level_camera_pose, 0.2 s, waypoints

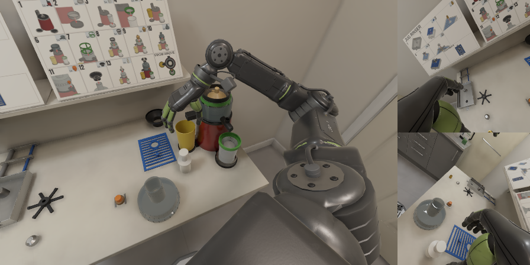R -43 347 371, 1 100 0, -94 1 -33, 73, tips 15 3 124, 21 91 126, 4 91 126, -13 91 122, -27 93 108. L -401 181 95, 0 100 0, 64 0 -77, 96, tips 15 12 123, 21 -106 124, 4 -106 125, -13 -107 122, -28 -104 102. Base. Head -40 46. Camera 604, 0 72 70, 100 0 0
R489587343501600500406501467073t500500500i500500500m500500500r500500500l500500500 L400545274500600500564500423096t500500500i500500500m500500500r500500500l500500500 B500500500 E500500

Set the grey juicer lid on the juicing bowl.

R483593334500600500409500459072
